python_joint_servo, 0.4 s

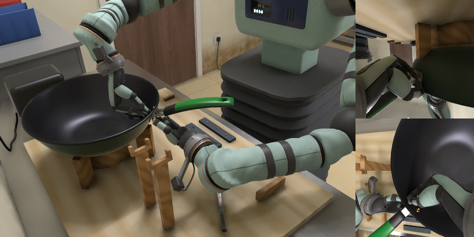R joints 70 40 -56 80 123 -92 127, 510 -34 1017, -42 78 -46, 44 -27 -86, 0, tips 11 36 105, 18 41 105, 4 43 104. L joints 38 21 -32 70 157 -77 151, 498 -18 1004, 35 -77 54, 63 62 47, 6, tips 15 -26 91, 15 -53 92, 5 -36 62. Torso joints 301. Base. Camera 831 484 1397, -52 -65 -56, -75 66 -7
right.servo_j([1.227, 0.697, -0.977, 1.393, 2.151, -1.612, 2.223])
right.gripper.move(0.000)
right.move_thumb(0.011, 0.036, 0.105)
right.move_index(0.018, 0.041, 0.105)
right.move_middle(0.004, 0.043, 0.104)
left.servo_j([0.657, 0.371, -0.566, 1.222, 2.742, -1.350, 2.639])
left.gripper.move(0.006)
left.move_thumb(0.015, -0.026, 0.091)
left.move_index(0.015, -0.053, 0.092)
left.move_middle(0.005, -0.036, 0.062)
torso.move(0.301)
base.move(0.000, 0.000, 0.000)

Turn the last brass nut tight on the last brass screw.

right.servo_j([1.226, 0.696, -0.977, 1.396, 2.149, -1.610, 2.225])
right.move_thumb(0.014, 0.044, 0.102)
right.move_index(0.018, 0.036, 0.103)
right.move_middle(0.004, 0.042, 0.104)
left.servo_j([0.657, 0.371, -0.566, 1.223, 2.742, -1.350, 2.639])
left.move_thumb(0.015, -0.025, 0.091)
left.move_index(0.015, -0.052, 0.092)
left.move_middle(0.005, -0.037, 0.062)
